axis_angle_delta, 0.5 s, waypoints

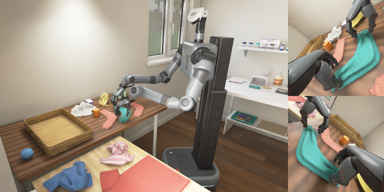R 626 -89 781, 0 1 -100, 74 68 0, 44, tips 17 16 124, 26 77 125, 6 77 125, -15 77 121. L 583 101 784, 0 0 -100, -98 21 0, 44, tips 16 -16 123, 26 -77 125, 6 -77 125, -15 -77 121. Base. Camera 510 1284 1378, -6 -93 -36, -100 6 2

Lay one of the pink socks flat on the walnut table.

right position: 0.9 0.8 5.1; rotation: 0.15 -0.27 -0.95 0.7; gripper: 3.7; thumb: 0.0 0.3 -0.1; index: 0.0 -0.2 -0.1; middle: 0.0 -0.2 -0.1; ring: 0.0 -0.2 0.0
left position: 1.0 0.9 5.2; rotation: 0.31 0.48 0.82 0.4; gripper: 3.5; thumb: 0.1 -0.5 0.0; index: 0.0 0.3 0.0; middle: 0.0 0.3 0.0; ring: 0.0 0.2 0.0
base: 0.0 0.0 0.0
